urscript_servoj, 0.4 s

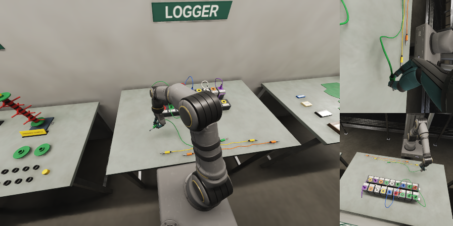R joints -16 25 4 99 11 74 149, 407 169 966, 11 51 -85, -75 -52 -41, 2, tips 13 29 105, 14 49 106, 6 38 53. Torso joints 577. Base. Camera 15 147 1545, 63 -10 -77, -16 -99 0
servoj([-0.2754, 0.4434, 0.0681, 1.7216, 0.1858, 1.2999, 2.6069])
rq_move(248)
set_thumb([0.013, 0.029, 0.105])
set_index([0.014, 0.049, 0.106])
set_middle([0.006, 0.038, 0.053])
set_torso([0.577])
set_base([0.000, 0.000, 0.0000])

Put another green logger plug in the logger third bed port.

servoj([-0.2497, 0.3156, 0.0010, 1.7947, -0.0770, 1.1722, 2.3968])
rq_move(253)
set_thumb([0.014, 0.041, 0.101])
set_index([0.015, 0.038, 0.102])
